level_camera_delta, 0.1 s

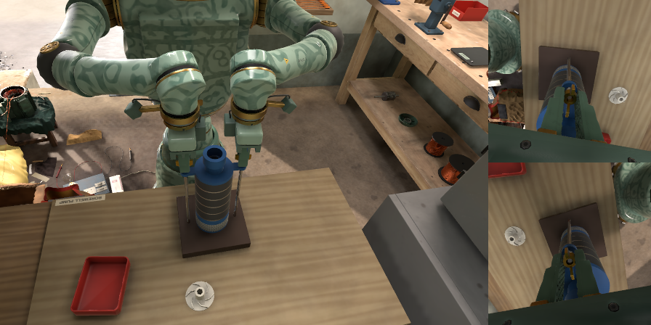R -78 500 436, 1 100 0, -17 0 99, 15. L 46 502 464, 1 100 -1, 9 -1 -100, 15. Base. Camera 782, 7 74 67, 100 -10 0

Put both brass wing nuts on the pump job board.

R493478496500495500485 L508479500500505500485 B500500500
